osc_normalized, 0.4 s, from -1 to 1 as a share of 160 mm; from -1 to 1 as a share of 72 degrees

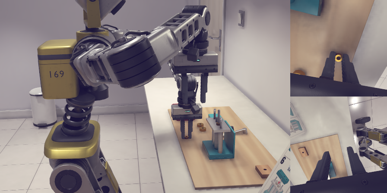R 316 -263 292, 0 0 -100, -100 1 0, 36. L 362 119 23, 0 0 -100, -100 0 0, 15. Base. Camera 140 -1178 581, 5 96 -29, 100 -6 -3

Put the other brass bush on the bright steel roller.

[0.000, 0.000, 0.000, 0.000, 0.000, 0.000, 0.34, 0.000, 0.000, 0.067, 0.000, 0.000, 0.000, 1.00, 0.000, 0.000, 0.000]
